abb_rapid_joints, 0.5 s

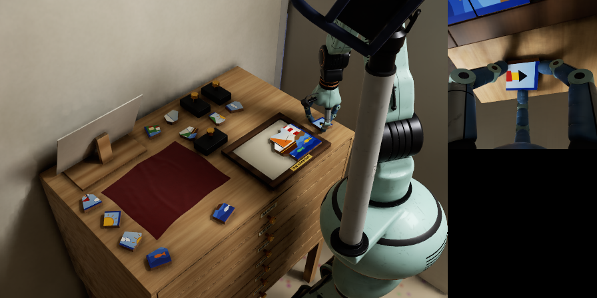R joints 32 22 134 7 21 5, 289 -185 18, -1 0 -100, 74 -68 -1, 48, tips 0 -31 147, 28 17 146, -27 16 147. Torso joints 314. Base. Camera -338 895 1027, 52 -51 -69, -70 -71 0
MoveAbsJ [31.8,22.4,133.6,6.7,20.8,4.5], vmax, fine, tool0;
g_MoveTo 47.7;
Set_thumb [0.0,-31.4,146.6];
Set_index [28.0,16.7,146.4];
Set_middle [-26.9,16.3,146.6];
Set_torso [314.3];
Set_base [0.0,0.0,0.0];

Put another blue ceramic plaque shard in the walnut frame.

MoveAbsJ [28.3,17.8,132.3,4.8,26.5,8.4], vmax, fine, tool0;
g_MoveTo 32.9;
Set_thumb [0.0,-25.8,144.9];
Set_index [22.7,12.7,144.6];
Set_middle [-21.1,12.5,144.6];
Set_base [-0.1,-0.1,0.0];
